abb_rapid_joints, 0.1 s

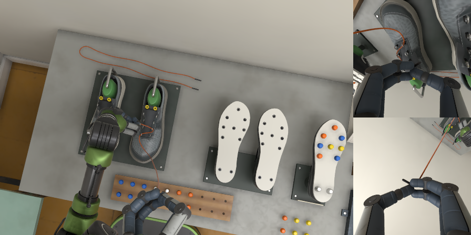R joints -58 69 129 -94 -95 -157, 447 -40 782, 82 -6 -57, -30 80 -52, 0, tips 0 -5 128, 12 5 131, -12 4 130. L joints -7 14 95 -14 -81 -108, 619 126 138, 18 -43 -89, 54 79 -27, 0, tips 0 5 128, 12 -5 130, -12 -5 129. Torso joints 674. Base. Camera 489 -66 1452, 13 4 -99, 19 -98 -1
T_ROB_R: MoveAbsJ [-57.5,68.8,128.6,-93.9,-95.1,-157.4], vmax, fine, tool0;
T_ROB_R: g_MoveTo 0.0;
T_ROB_R: Set_thumb [0.0,-4.8,127.8];
T_ROB_R: Set_index [11.5,4.8,130.6];
T_ROB_R: Set_middle [-11.5,4.3,129.6];
T_ROB_L: MoveAbsJ [-7.0,13.9,95.3,-14.3,-81.1,-107.7], vmax, fine, tool0;
T_ROB_L: g_MoveTo 0.0;
T_ROB_L: Set_thumb [0.0,4.6,127.6];
T_ROB_L: Set_index [11.5,-5.3,130.2];
T_ROB_L: Set_middle [-11.5,-4.6,129.4];
Set_torso [673.7];
Set_base [0.0,0.0,0.0];

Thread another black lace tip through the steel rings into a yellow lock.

T_ROB_R: MoveAbsJ [-58.6,63.7,130.2,-94.1,-95.4,-157.6], vmax, fine, tool0;
T_ROB_R: Set_thumb [0.0,-2.6,127.0];
T_ROB_R: Set_index [11.5,2.1,128.9];
T_ROB_R: Set_middle [-11.5,2.7,128.7];
T_ROB_L: MoveAbsJ [-7.6,13.0,98.5,-16.3,-89.2,-88.8], vmax, fine, tool0;
T_ROB_L: Set_thumb [0.0,3.6,126.8];
T_ROB_L: Set_index [11.5,-3.6,128.6];
T_ROB_L: Set_middle [-11.5,-3.4,128.8];
Set_base [-0.1,0.0,0.0];
